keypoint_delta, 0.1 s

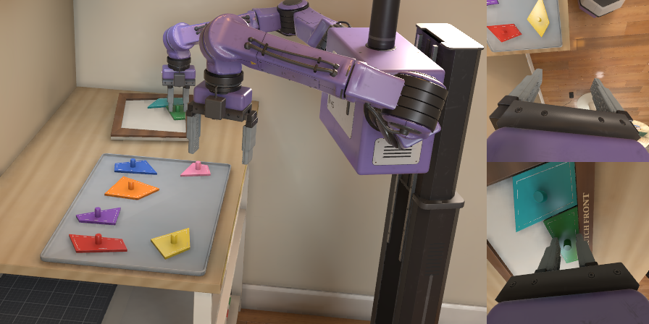R -149 852 2197, 0 100 0, 99 0 13, 32. L -11 593 1320, 0 100 0, 94 0 -34, 94. Camera 1685, 2 42 91, 100 -5 0

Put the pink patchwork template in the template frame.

R500498500500500500500500500 L500500499
